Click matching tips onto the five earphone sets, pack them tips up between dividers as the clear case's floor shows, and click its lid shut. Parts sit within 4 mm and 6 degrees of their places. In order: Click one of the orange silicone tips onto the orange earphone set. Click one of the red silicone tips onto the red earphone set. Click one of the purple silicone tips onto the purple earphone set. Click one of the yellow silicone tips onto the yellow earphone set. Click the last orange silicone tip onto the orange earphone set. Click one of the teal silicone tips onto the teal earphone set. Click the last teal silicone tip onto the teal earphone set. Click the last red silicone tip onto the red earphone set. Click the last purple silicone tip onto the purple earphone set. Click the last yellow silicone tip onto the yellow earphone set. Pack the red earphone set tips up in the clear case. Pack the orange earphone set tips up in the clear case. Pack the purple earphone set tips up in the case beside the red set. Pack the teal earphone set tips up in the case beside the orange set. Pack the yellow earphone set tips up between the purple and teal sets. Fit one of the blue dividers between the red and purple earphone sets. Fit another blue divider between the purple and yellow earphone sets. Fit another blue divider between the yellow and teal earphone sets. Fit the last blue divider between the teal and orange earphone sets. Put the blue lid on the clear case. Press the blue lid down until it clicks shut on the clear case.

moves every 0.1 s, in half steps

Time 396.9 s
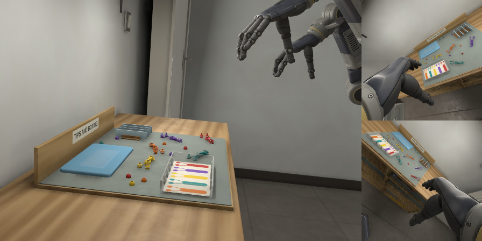C512 R597516537500600500400500495096t515488623i521606624m504606625r487607622l472604602e666525559 L550502451500600500600500505096t515512623i521394624m504394625r487393622l472396602e628505464

R502498498 L502498498
Rm500498500
Ri498500500m500481499r500489501l500498501
Ri496500500m500456485r500458494l502476507
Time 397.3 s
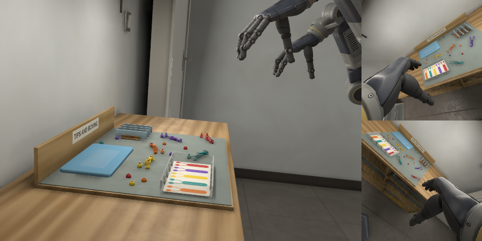C512 R597516537500600500400500495096t515488623i520606624m504594625r487600622l472602603e666525559 L550502451500600500600500505096t515512623i521394624m504394625r487393622l472396602e628505464

Ri495500500m502445462r502437467l506446496
Rm502458456r503449447l507439468
Ri498500500m502482468r502476456l505461455
Rr501496479l501489465
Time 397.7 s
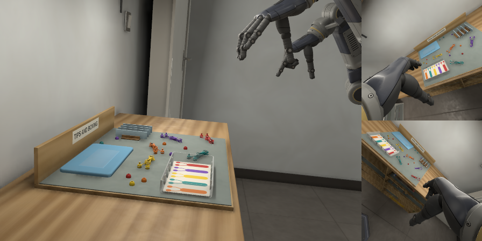C512 R597516537500600500400500495071t515488623i516604624m506544580r490540572l479538570e666525559 L550502451500600500600500505096t515512623i521394624m504394625r487393622l472396602e628505464

Rm500499494l500501483
Rt500501500i500499500m500500496r500501495
R497498505500494500500t500509501i500491501l501500497 L511500488500504502500
R488496514500482500500t500513501i500488501 L522500471502512502500
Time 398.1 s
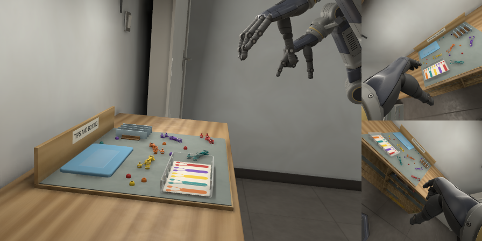C512 R596516538501600500400501491063t515493624i516599625m506544575r490540566l479539560e666525560 L552502449500600500600500503096t515512623i521394624m504394625r487393622l472396602e629506463

R473494526500468500500t500514499i499485495 L539502446504522501500
R458492536500454500500t500512493i500486489 L554504424506532503500
R451488543500444502500t500513486i501486483 L564504408506538503500
R448486547500440502500t500511485i501489488 L570504404505540503500
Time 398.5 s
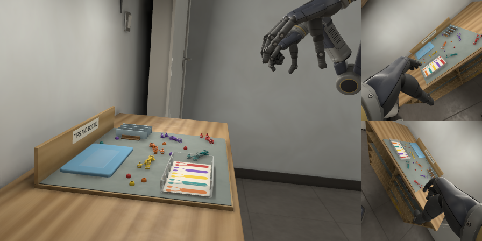C512 R587514547501600501410501456035t516511615i516579611m506544575r490540566l479539560e662518572 L563503433498600504597503478096t515512623i521394624m504394625r487393622l472396602e627510456

R457488540500450502500t501512489i501490494 L555498414503534506500e464468499
R473492524498468502500t501512494i501490498 L539500442503522504500e456416565
R484494516498478500500 L528504470502516500500e458398576
R486496516500482500500t501509499i500495500 L527504476502514498500e459398552
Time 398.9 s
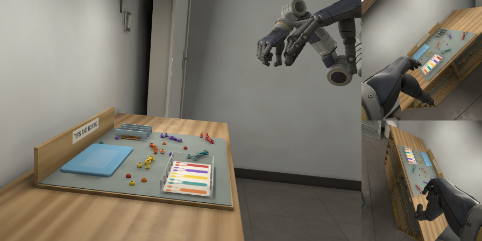C512 R580512553501600500424500435017t516524606i517568607m506544575r490540566l479539560e656511581 L571504421496600507592506462096t515512623i521394624m504394625r487393622l472396602e619497463

R486496514500482502500t501504500i500499500 L524502470502514500500e458400530
R485494512500482502500t500499499i501495498m500500499r500500499l500500499 L524502468500514502500e461408513
R482492515500478500500t500499500i500497500m501500500r500499500 L529502460500516502500e457402494
R471492526500466500500t500501500m501500500r500499500 L542502440502524502500e438366460
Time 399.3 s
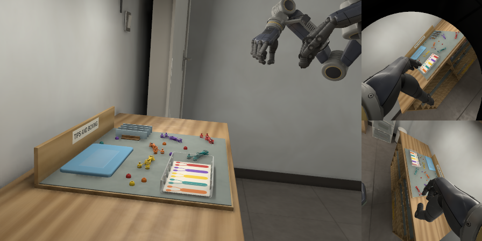C512 R576511557500600500436500423013t517526606i518565607m506544574r490540566l479539559e652506584 L577504414496599509587508452096t515512623i521394624m504394625r487393622l472396602e610475466

R464492533500458500500t501503501m500500501r500500501 L554504424503532504500
R464492533502458500500t500503499i500496499m499500500r500501500 L561504415503540508500e441352377
R468490529502462502500t501509497i502490496m500500497r500501498l500500498 L568504406503542508500e460368352
R477490521500470502500t500501500i500501500m499500500r500501500l500500501 L570502404503542510500e482402341
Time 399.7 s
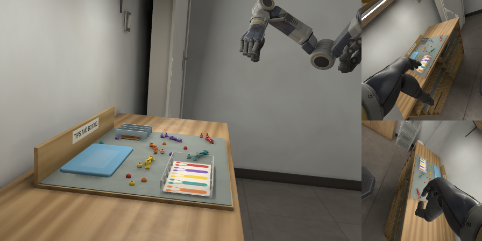C512 R567509564500600500462500407004t518532605i519559606m506544573r490540565l479539558e641497589 L590506395493599514569515429096t515512623i521394624m504394625r487393622l472396602e597444441

R486492514500480502500i499504501m500500501r500500501l500500501 L570502406501540508500e500436353
R495496507500490500500r500500501 L561502417501536508500e511460375
L549504433501528506500e517476401
L536502453501520504500e515486433
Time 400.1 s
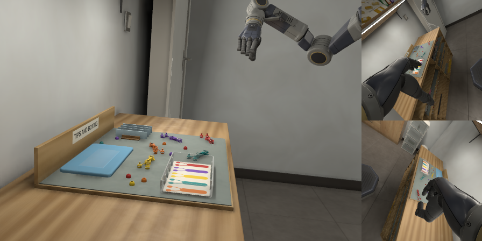C512 R566509566500600500469500405010t517530606i518565608m506543574r490541566l478539560e638493590 L602506379491598518549520415096t515512623i521394624m504394625r487393622l472396602e599433413

L524502470498514502500e511492460
L512500484e505496481
L505500495500502500500
hold
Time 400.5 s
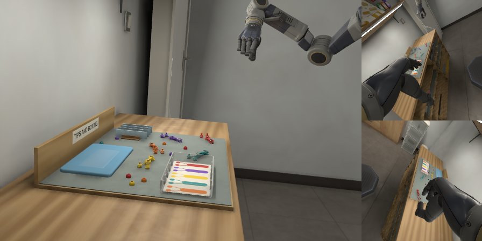C512 R566509566500600500469500405010t517529606i517565608m506543574r490541566l478539560e638493590 L604506376491598518544520413096t515512623i521394624m504394625r487393622l472396602e600432407

L502500500
hold
hold
hold
R504498499 L504500499
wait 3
R502502500 L502500500
R502510500e500508502 L502508500e500508502
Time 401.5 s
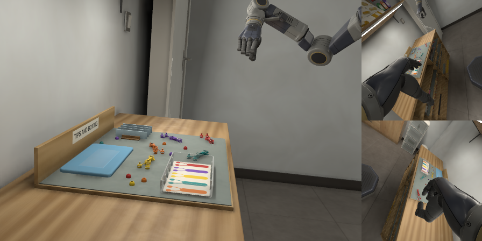C512 R566509566500600500469500405010t517529606i517565608m506543574r490541566l478539560e638493589 L605507376491598518545520413096t515512623i521394624m504394625r487393622l472396602e600432407

R502520500e498520502 L502522500e500522500
R502532500e498532500 L502534500e500536500
R502544500e500542498 L502544500e498544500
R502550500e502546498 L502550500e498548498
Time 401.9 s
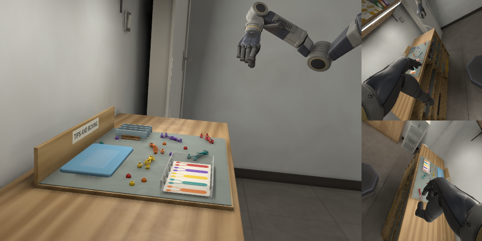C512 R566517566500600500469500405010t517529606i517565608m506543574r490541566l478539560e638500590 L605514376491598518545520413096t515512623i521394624m504394625r487393622l472396602e600439407

R502544498e500542498 L502546500e500544500
R504538497e498540500 L504538497e500540500
R504540499e498542500 L504540497e500542500
R502540500e498542500 L502542500e500544502
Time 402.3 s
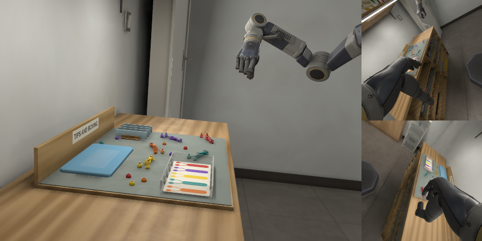C512 R566527566500600500469500405010t517529606i517565608m506543574r490541566l478539560e639510589 L605524376491598518545520413096t515512623i521394624m504394625r487393622l472396602e600449406

R502542500e498542498 L502544500e498544502
R502540500e498540498 L502540500e498542502
R502538500e498538500 L502538500e500538502
R502536500e498538500 L502536500e500538502
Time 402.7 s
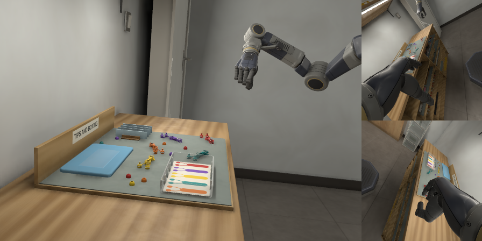C512 R566536566500600500469500405010t517529606i517565608m506543574r490541566l478539560e639519589 L605533376491598518545520413096t515512623i521394624m504394625r487393622l472396602e600458406

R502538500e498538500 L502538500e500540502
R502538498e498540500 L502540500e500540502
R502534500e496538501 L502536500e500538502
R502524500e494532503 L502524500e501532504
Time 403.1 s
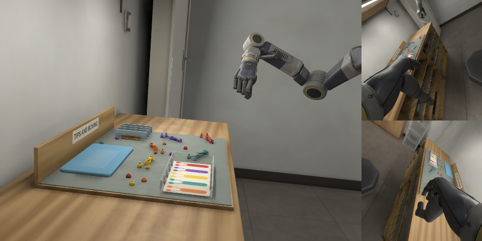C512 R566544566500600500468500405010t517529606i517565608m506543574r490541566l478539560e638528590 L605542376491598518545520413096t515512623i521394624m504394625r487393622l472396602e600467407

R502512500 L502512500
hold
hold
hold
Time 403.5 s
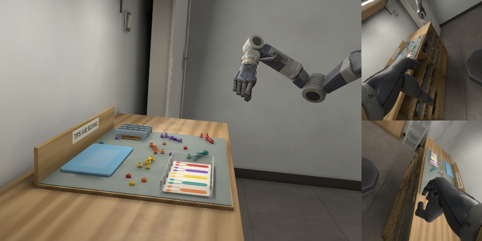C512 R566546566500600500469500405010t517529606i517565608m506543574r490541566l478539560e638530590 L605543376491598518545520413096t515512623i521394624m504394625r487393622l472396602e600469407

hold
hold
B505502498
B514506495
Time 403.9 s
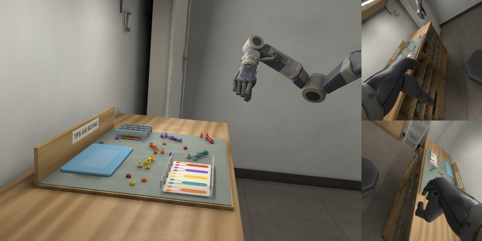C512 R566546566500600500468500405010t517529606i517565608m506543574r490541566l478539560e638530590 L603543376491598518544520413096t515512623i521394624m504394625r487393622l472396602e600469407

B524510493
B532513490
B539516488
B545518485
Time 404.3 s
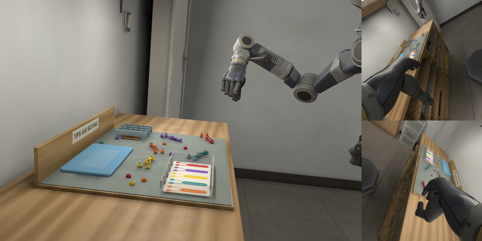C512 R553546563500600500465500406010t517529606i517565608m506543574r490541566l478539560e628530585 L585543372491598518541520411096t515512623i521394624m504394625r487393622l472396602e584469403

B550520484
B553521483
B555522482
B555522482
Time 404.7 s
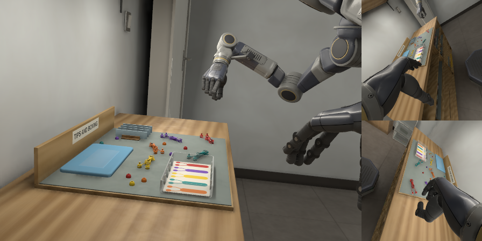C512 R535546559500600500460500408010t517529606i517565608m506543574r490541566l478539560e611530578 L556543367493598519536520409096t515512623i521394624m504394625r487393622l472396602e558469399

B554521482
B552520483
B548519485
B542517487
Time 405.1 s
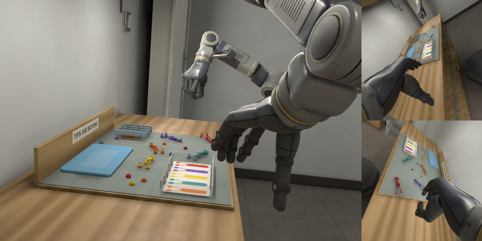C512 R517546557500600500456500410010t517529606i517565608m506543574r490541566l478539560e594530571 L528544364494598519532520407096t515512623i521394624m504394625r487393622l472396602e531469395

B535514489
B527511491
B518508493
B510504496
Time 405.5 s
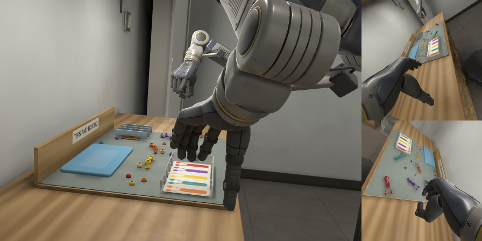C512 R508546556500600500453500412010t517529606i517565608m506543574r490541566l478539560e584530568 L515544363494598519530520407096t515512623i521394624m504394625r487393622l472396602e517469394

hold
L504498501
hold
hold
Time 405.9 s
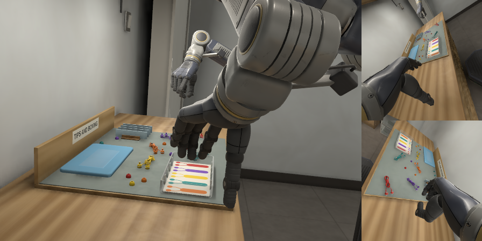C512 R509546557500600500453500412010t517529606i517565608m506543574r490541566l478539560e584530568 L515543363494598519530520407096t515512623i521394624m504394625r487393622l472396602e516469394

hold
hold
hold
hold
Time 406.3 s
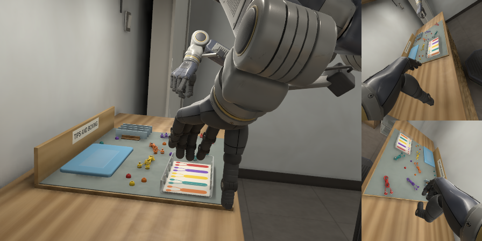C512 R508546556500600500453500412010t517529606i517565608m506543574r490541566l478539560e583530568 L515543363494598519529520407096t515512623i521394624m504394625r487393622l472396602e516469394

E501501
E508511
E517524
E521529
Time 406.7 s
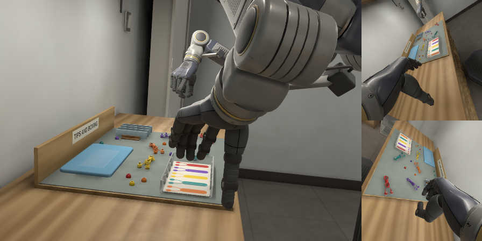C512 R508546556500600500453500412010t517529606i517565608m506543574r490541566l478539560e583530568 L515543363494598519529520407096t515512623i521394624m504394625r487393622l472396602e516469394

hold
hold
hold
hold
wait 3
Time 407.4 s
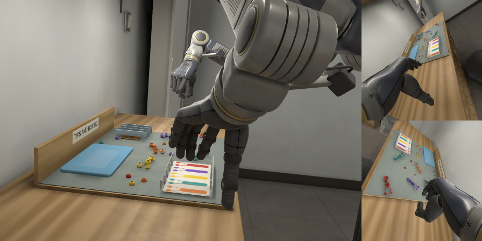C512 R508546556500600500453500412010t517529606i517565608m506543574r490541566l478539560e583530568 L515543363494598519529520407096t515512623i521394624m504394625r487393622l472396602e516469394

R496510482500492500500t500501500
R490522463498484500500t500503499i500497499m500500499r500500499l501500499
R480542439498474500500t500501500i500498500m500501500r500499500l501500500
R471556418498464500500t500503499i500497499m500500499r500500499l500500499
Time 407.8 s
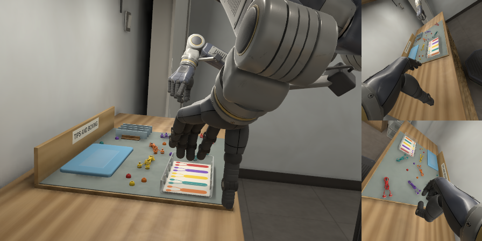C512 R506551549500600499464499407007t517531606i518563607m506544574r490540566l479539559e580532566 L515543363494598519529520407096t515512623i521394624m504394625r487393622l472396602e516469394

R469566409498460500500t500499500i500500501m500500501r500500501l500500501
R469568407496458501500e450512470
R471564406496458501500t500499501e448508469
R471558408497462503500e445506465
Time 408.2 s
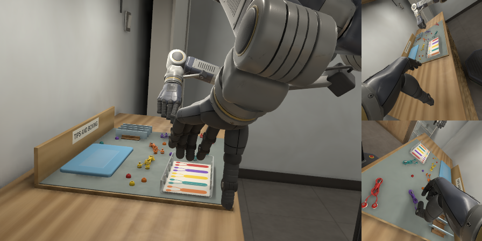C512 R499566528501600497495497400008t517531606i518563608m506543574r490540567l479539560e569535559 L515543363494598519529520407096t515512623i521394624m504394625r487393622l472396602e516469394

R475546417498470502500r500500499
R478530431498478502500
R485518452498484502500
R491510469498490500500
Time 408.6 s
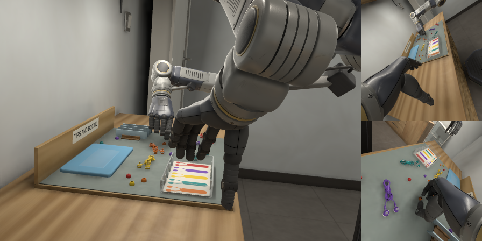C512 R494574513501600496514496401008t517531607i518563608m506543574r490540566l479539560e560536552 L515544363494598519529520407096t515512623i521394624m504394625r487393622l472396602e516469394

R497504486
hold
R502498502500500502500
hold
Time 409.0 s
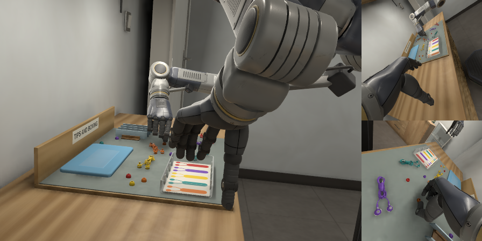C512 R493575511501600495516495401008t517531607i518563608m506543574r490540566l479539560e559536551 L515543363494598519529520407096t515512623i521394624m504394625r487393622l472396602e516469394

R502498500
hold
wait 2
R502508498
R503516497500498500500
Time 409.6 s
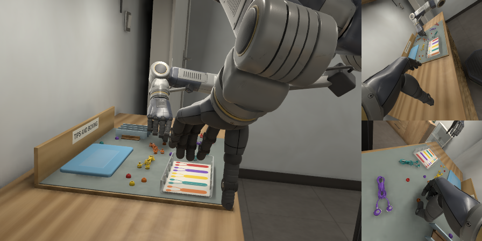C512 R493575511500600495516495401008t517531607i518563608m506543574r490540566l479539560e559536551 L515543363494598519529520407096t515512623i521394624m504394625r487393622l472396602e516469394

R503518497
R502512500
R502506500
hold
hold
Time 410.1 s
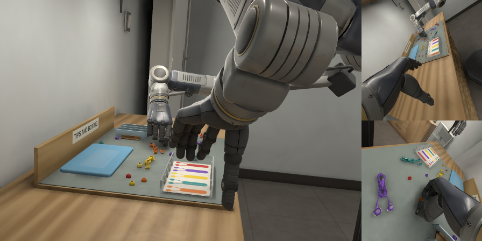C512 R493578511500600495517495402007t517531606i518563608m506543574r490540566l479539560e559537550 L515543363494598519529520407096t515512623i521394624m504394625r487393622l472396602e516469394

R500494500
R496486501
R494484501
R494486501
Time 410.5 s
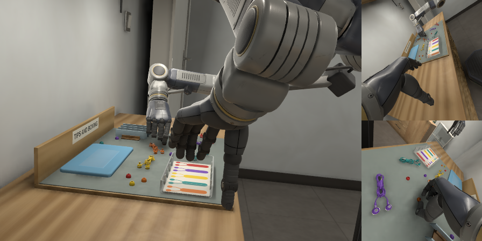C512 R492576511501600495517495402008t517531607i518563608m506543574r490540566l479539560e558536550 L515544363494598519529520407096t515512623i521394624m504394625r487393622l472396602e516469394

hold
hold
hold
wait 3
R511500502
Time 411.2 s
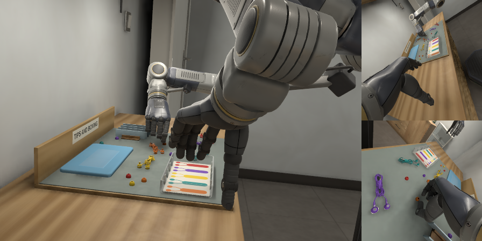C512 R491575511501600495517495402008t517531607i518563608m506543575r490540566l479539560e557536550 L515543363494598519529520407096t515512623i521394624m504394625r487393622l472396602e516469394

R517504502
R513508501
R504510501
hold
